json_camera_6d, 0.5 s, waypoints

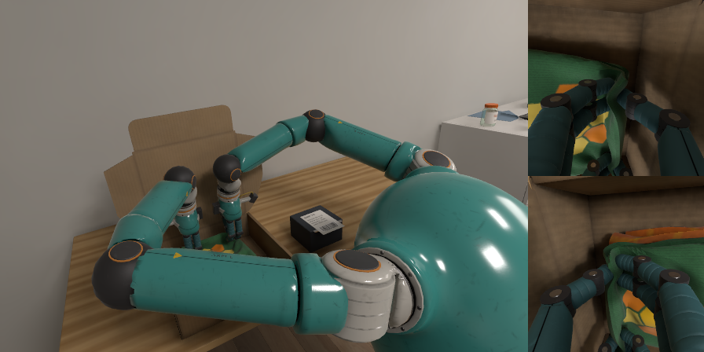R -99 170 886, -3 80 59, 48 54 -70, 0, tips 0 -10 145, 12 7 146, -12 7 147. L -204 200 840, -3 80 59, -46 -54 70, 0, tips 0 8 145, 12 -9 146, -12 -10 146. Base. Camera 1362, -9 -92 -39
{"right": {"position": [-0.099, 0.170, 0.886], "rotation": [0.879, -0.259, 0.400, 0.475, 0.536, -0.698], "gripper": 0.000, "thumb": [0.000, -0.010, 0.145], "index": [0.012, 0.007, 0.146], "middle": [-0.012, 0.007, 0.147]}, "left": {"position": [-0.204, 0.200, 0.840], "rotation": [-0.885, 0.253, -0.391, -0.464, -0.539, 0.703], "gripper": 0.000, "thumb": [0.000, 0.008, 0.145], "index": [0.012, -0.009, 0.146], "middle": [-0.012, -0.010, 0.146]}, "base": [0.000, 0.000, 0.000]}

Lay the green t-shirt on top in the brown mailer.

{"right": {"position": [-0.099, 0.169, 0.888], "rotation": [0.879, -0.256, 0.402, 0.475, 0.532, -0.701], "gripper": 0.000, "thumb": [0.000, -0.001, 0.139], "index": [0.012, 0.004, 0.143], "middle": [-0.012, 0.003, 0.143]}, "left": {"position": [-0.204, 0.199, 0.842], "rotation": [-0.885, 0.254, -0.390, -0.464, -0.536, 0.705], "gripper": 0.000, "thumb": [0.000, 0.001, 0.139], "index": [0.012, -0.004, 0.142], "middle": [-0.012, -0.006, 0.142]}, "base": [0.000, 0.000, 0.000]}
